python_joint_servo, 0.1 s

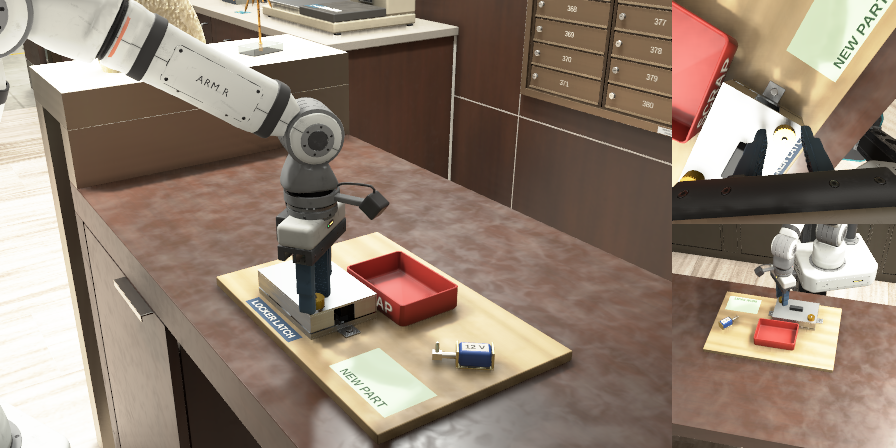R joints 39 15 108 0 58 39, 427 -296 68, 0 0 -100, -98 -22 0, 38. Torso joints 370. Camera -272 -832 560, 74 53 -40, 57 -82 -2
arm.servo_j([0.678, 0.260, 1.877, -0.003, 1.007, 0.674])
arm.gripper.move(0.038)
torso.move(0.370)

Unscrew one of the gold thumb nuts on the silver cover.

arm.servo_j([0.677, 0.260, 1.875, -0.003, 1.009, 0.674])
arm.gripper.move(0.000)
